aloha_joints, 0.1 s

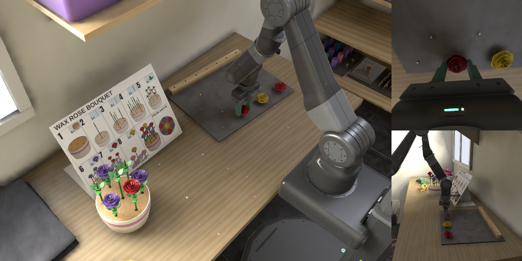R joints 3 49 100 0 31 2, 491 -89 867, -1 0 -100, -8 -100 0, 48. Torso joints 525. Base. Camera -121 824 1988, 45 -47 -76, -72 -69 0
[0.053, 0.856, 1.747, -0.005, 0.543, 0.033, 0.44, 0.525, 0.000, 0.000, 0.000]

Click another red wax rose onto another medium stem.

[0.031, 0.803, 1.750, -0.003, 0.590, 0.053, 0.38, 0.525, 0.000, 0.000, 0.000]
